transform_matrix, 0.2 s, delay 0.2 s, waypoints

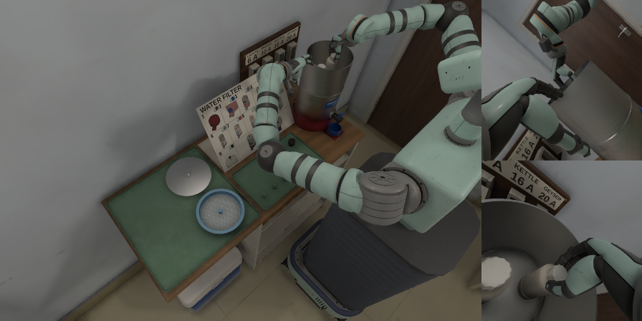R 526 -259 1118, 0 0 -100, 83 -55 0, 25, tips 14 21 104, 18 58 105, 3 59 105. L 533 -85 1128, 2 -58 -81, -4 81 -59, 81, tips 13 10 103, 18 -84 106, 4 -89 105. Base. Camera 31 680 1870, 41 -37 -83, -67 -75 0
right matrix: 0.552 0.834 -0.004 0.526 0.834 -0.552 0.000 -0.259 -0.003 -0.004 -1.000 1.118; gripper: 0.025; thumb: 0.014 0.021 0.104; index: 0.018 0.058 0.105; middle: 0.003 0.059 0.105
left matrix: -0.999 -0.035 0.024 0.533 -0.043 0.810 -0.585 -0.085 0.001 -0.585 -0.811 1.128; gripper: 0.081; thumb: 0.013 0.010 0.103; index: 0.018 -0.084 0.106; middle: 0.004 -0.089 0.105
base: 0.000 0.000 0.000

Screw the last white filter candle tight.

right matrix: -0.140 0.990 -0.010 0.525 0.990 0.141 0.005 -0.259 0.006 -0.010 -1.000 1.118; gripper: 0.032; thumb: 0.014 0.016 0.104; index: 0.018 0.062 0.105; middle: 0.003 0.063 0.105
left matrix: -0.999 -0.035 0.025 0.533 -0.043 0.818 -0.573 -0.086 0.000 -0.574 -0.819 1.125; gripper: 0.069; thumb: 0.013 0.011 0.103; index: 0.018 -0.075 0.107; middle: 0.003 -0.090 0.105
